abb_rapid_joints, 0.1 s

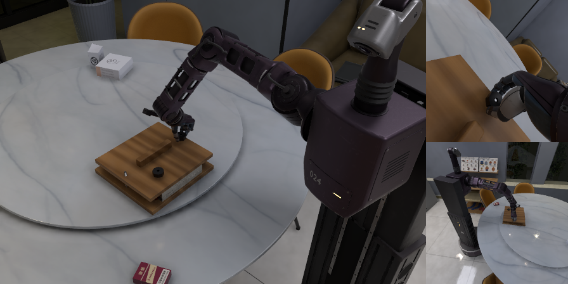R joints 46 96 -106 80 78 -61 148, 103 -630 85, 0 0 -100, -89 -46 0, 26, tips 12 20 104, 21 58 105, 4 59 105, -8 36 47, -18 35 42. Torso joints 754. Base. Camera 690 395 1020, -45 -63 -63, -83 56 2
MoveAbsJ [46.3,95.7,-105.9,79.6,78.2,-60.9,148.2], vmax, fine, tool0;
g_MoveTo 25.6;
Set_thumb [12.5,20.1,104.3];
Set_index [21.1,57.6,105.2];
Set_middle [4.4,59.0,105.2];
Set_ring [-8.5,35.8,46.6];
Set_little [-18.2,35.0,42.5];
Set_torso [753.6];
Set_base [0.0,0.0,0.0];

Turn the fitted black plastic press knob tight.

MoveAbsJ [46.6,92.1,-105.3,69.9,91.8,-66.8,150.3], vmax, fine, tool0;
g_MoveTo 10.9;
Set_thumb [19.1,58.9,85.3];
Set_index [17.6,37.7,98.2];
Set_middle [4.2,39.9,97.1];
Set_ring [-8.6,36.0,46.4];
Set_little [-17.5,34.2,43.2];
Set_base [-0.1,0.0,0.0];
